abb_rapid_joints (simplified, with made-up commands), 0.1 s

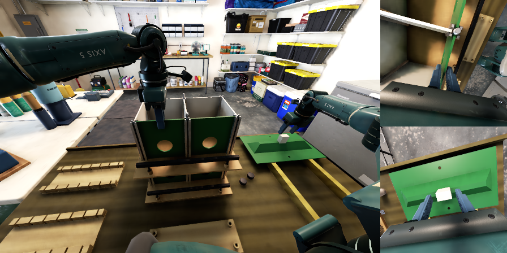R joints 90 70 -102 43 -78 72 -17, 466 -679 148, 19 -4 -98, -20 -98 0, 57. L joints 113 4 -92 74 -68 96 -31, 452 -41 342, 0 0 -100, -98 20 0, 14. Torso joints 488. Base. Head -18 35. Camera 113 -27 561, 78 -25 -58, -30 -95 0
T_ROB_R: MoveAbsJ [90.5,70.3,-101.8,43.0,-78.4,71.7,-16.9], v10, fine, tool0;
T_ROB_R: g_MoveTo 56.9;
T_ROB_L: MoveAbsJ [112.5,4.3,-91.6,74.1,-68.2,96.4,-31.0], v10, fine, tool0;
T_ROB_L: g_MoveTo 13.6;
Set_torso [487.9];
Set_base [0.0,0.0,0.0];
Set_head [-17.7,35.4];

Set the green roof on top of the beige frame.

T_ROB_R: MoveAbsJ [87.2,70.2,-101.6,43.2,-76.9,68.5,-17.0], v150, fine, tool0;
T_ROB_L: MoveAbsJ [112.5,4.4,-91.6,74.1,-68.2,96.4,-31.0], v10, fine, tool0;
Set_base [-0.1,-0.2,0.0];
